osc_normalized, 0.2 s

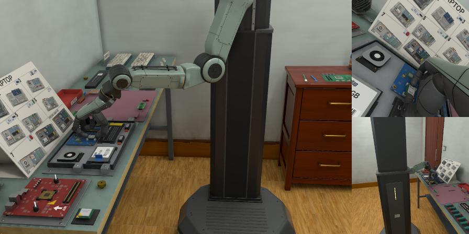R 330 -556 18, 0 0 -100, -3 -100 0, 14, tips 22 33 129, 23 79 130, 8 53 78, -13 50 70. Base. Camera 1442 -106 618, -90 -11 -41, -11 99 -4

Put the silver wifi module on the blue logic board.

[0.000, 0.000, 0.000, 0.000, 0.000, 0.000, 0.64, 0.000, -0.030, 0.004, -0.006, 0.026, 0.000, 0.000, 0.000, 0.007, 0.000, 0.000, 0.007, 0.000, 0.000, 0.000]
